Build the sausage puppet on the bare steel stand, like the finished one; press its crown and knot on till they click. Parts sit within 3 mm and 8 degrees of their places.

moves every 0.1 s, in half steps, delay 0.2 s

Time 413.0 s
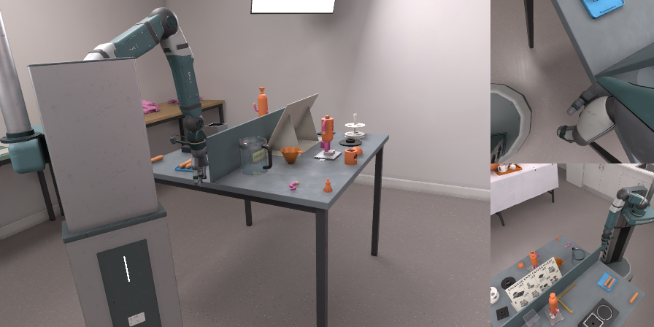C518 R442621573494583444515556582014t515527625i515567626m506543574e434475563

R388502500484444512500
R391502500482440511500
R397502500482440511500
R401502498484440510500
R418502497486448507500
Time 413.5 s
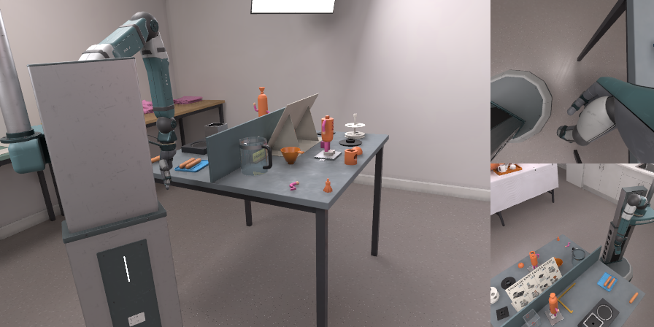C518 R412621573519574435466567566014t515527625i515567626m506543574e414475577

R442502500490462505500
R469500499495476503500
R493500499
R503500500
hold
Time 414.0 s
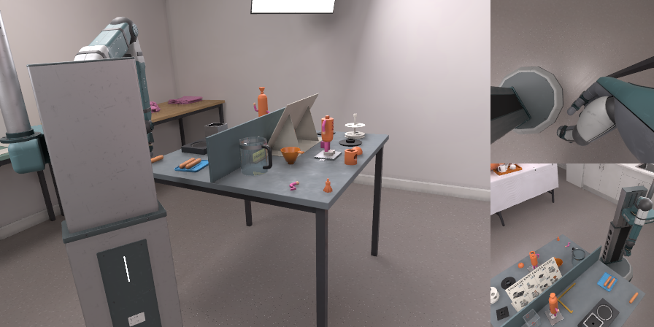C518 R395621573540569440442570542014t515527625i515567626m506543574e393477584

hold
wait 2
B500500496
B500500487
B500500477
B500500469
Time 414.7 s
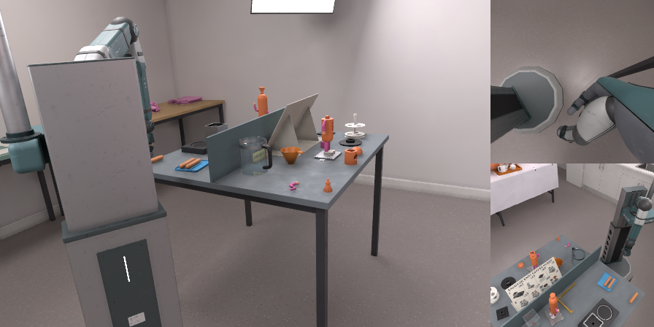C518 R396621573539569439443570543014t515527625i515567626m506543574e393477584

B500500461
R501500498 B500500453
B500500446
B500500440
R502500501 B500500435
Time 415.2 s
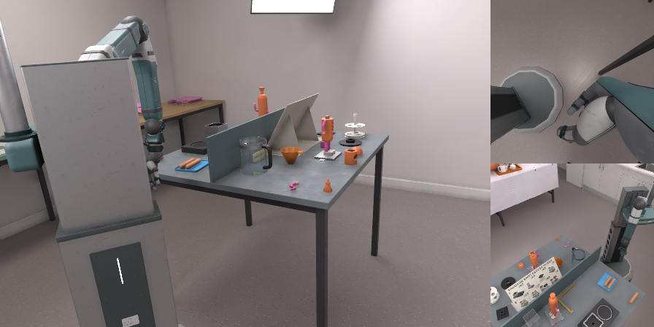C518 R406621571531569435449570550014t515527625i515567626m506543574e405477583

B500500430
B500500426
B500500422
B500500420
R500500500499500502500 B500500420
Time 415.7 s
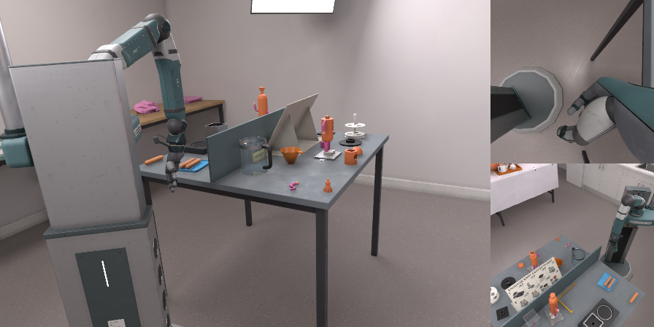C518 R424621564513569429463570561014t515527625i515567626m506543574e426477576

B500500420
R498500499500500500500 B500500421
B500500423
B500500426
B500500430
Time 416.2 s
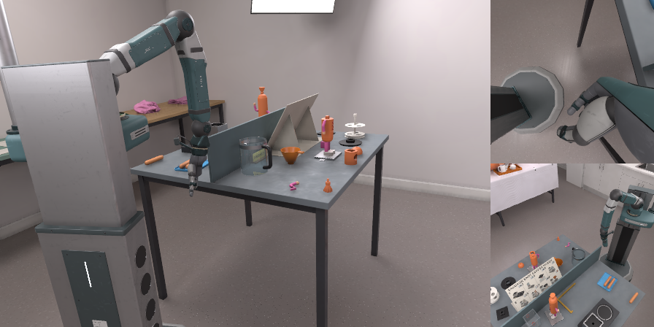C518 R444621550491569428483570569014t515527625i515567626m506543574e449478561

B500500435
B500500441
B500500448
B500500455
B500500463
